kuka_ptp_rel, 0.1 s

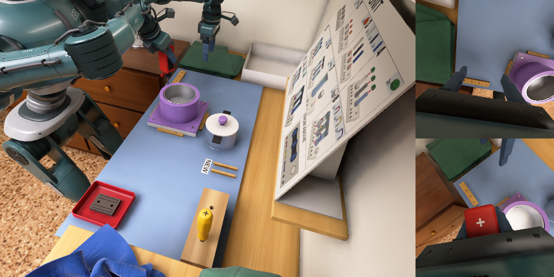R joints 106 -10 -91 98 82 -61 47, 320 234 205, 22 48 -85, 91 -40 0, 42. L joints 90 69 -78 102 93 -102 33, 436 365 183, -1 0 -100, 0 -100 0, 76. Torso joints 389. Base. Camera 662 -544 654, -15 68 -71, 96 28 7

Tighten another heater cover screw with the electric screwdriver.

R: GRIP(32.2)
